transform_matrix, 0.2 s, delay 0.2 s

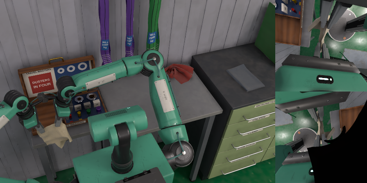R 412 166 206, 1 32 -95, 100 -5 0, 6. L 418 237 188, -2 -29 -96, -100 6 1, 7. Base. Camera -528 222 1282, 65 -30 -70, -40 -92 3
right matrix: 0.046 0.999 0.011 0.412 0.947 -0.047 0.318 0.166 0.318 -0.005 -0.948 0.206; gripper: 0.006
left matrix: -0.055 -0.998 -0.022 0.418 -0.956 0.059 -0.286 0.237 0.287 0.005 -0.958 0.188; gripper: 0.007
base: 0.000 0.000 0.000

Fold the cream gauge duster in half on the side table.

right matrix: 0.046 0.999 0.010 0.412 0.948 -0.047 0.316 0.168 0.316 -0.005 -0.949 0.206; gripper: 0.005
left matrix: -0.054 -0.998 -0.022 0.418 -0.956 0.058 -0.288 0.240 0.289 0.006 -0.957 0.187; gripper: 0.005
